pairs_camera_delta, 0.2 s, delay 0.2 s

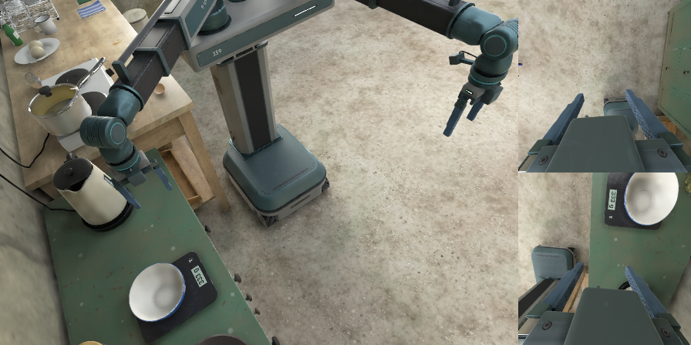R -280 59 813, 13 59 80, -84 50 -23, 80. L 530 -129 816, 13 59 80, -84 50 -23, 80. Camera 878, -13 -59 -80

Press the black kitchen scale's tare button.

R: position x=+3 y=+4 z=-4 rotation rx=-2.3 ry=+2.3 rz=+1.8 grip=-40 | L: position x=+0 y=+0 z=+0
